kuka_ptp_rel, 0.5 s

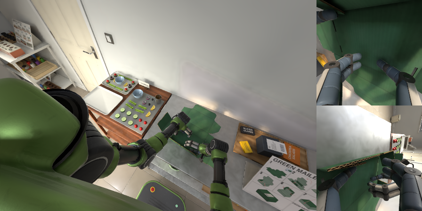R joints -13 3 82 12 -82 -80, 464 -3 925, -1 79 -62, -2 62 79, 59, tips 0 -38 146, 12 38 146, -12 38 146. L joints -14 15 65 -13 -72 -79, 567 53 890, 9 -50 -86, 20 85 -48, 34, tips 0 25 145, 12 -26 147, -12 -26 147. Torso joints 816. Base. Head 29 53. Camera 92 35 1814, 52 29 -80, 49 -87 0

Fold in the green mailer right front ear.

R: PTP_REL {A1 3.20, A2 1.23, A3 -0.76, A4 0.14, A5 -0.18, A6 0.87}
R: GRIP(59.8)
R: SET_thumb({thumb_x 0.0, thumb_y -1.1, thumb_z -0.1})
L: GRIP(66.8)
